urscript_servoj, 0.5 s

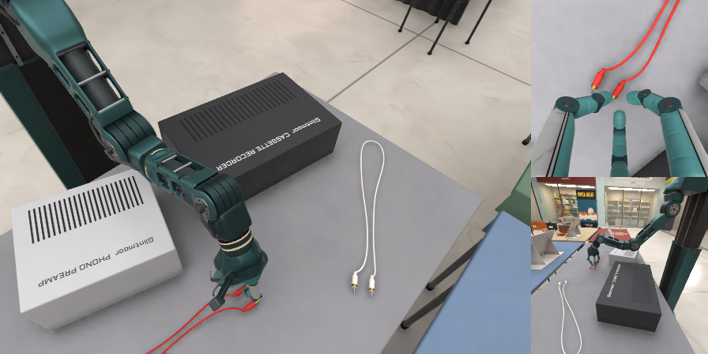R joints -5 36 72 -9 -69 -166, 635 32 851, -1 0 -100, -99 15 1, 24, tips 0 -21 152, 17 10 152, -18 10 152. Torso joints 660. Base. Camera 838 -147 1563, -41 46 -79, 70 71 6
servoj([-0.0883, 0.6257, 1.2486, -0.1652, -1.2003, -2.8965])
rq_move(213)
set_thumb([0.000, -0.021, 0.152])
set_index([0.017, 0.010, 0.152])
set_middle([-0.018, 0.010, 0.152])
set_torso([0.660])
set_base([0.000, 0.000, 0.0000])

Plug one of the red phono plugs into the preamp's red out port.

servoj([-0.0921, 0.6028, 1.1589, -0.1836, -1.0830, -2.8603])
set_index([0.018, 0.010, 0.152])
set_base([0.000, 0.000, -0.0002])
